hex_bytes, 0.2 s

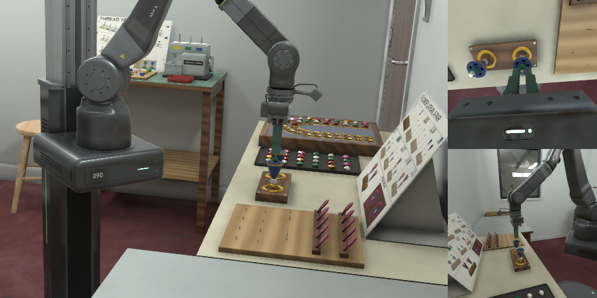R 154 419 1534, 0 100 0, -16 0 -99, 11. Base. Camera 538, 2 27 96, 100 -6 0

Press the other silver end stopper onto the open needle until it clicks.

80A7FD80F800800800FFF800800800
